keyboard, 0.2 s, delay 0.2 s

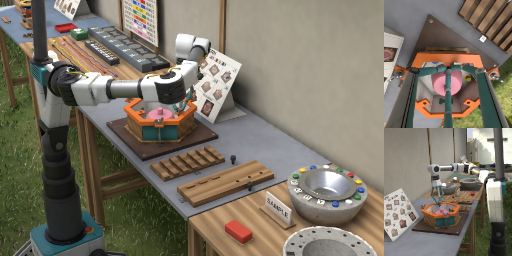R -57 1004 2061, -9 100 0, -83 -7 -55, 16, tips 0 -11 199, 12 8 199, -14 9 199. Base. Camera 1138, 0 47 88, 100 1 0

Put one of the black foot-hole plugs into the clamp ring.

> r1 w1 z3 thumb 0 -4 1 index 4 3 1 middle -5 3 1
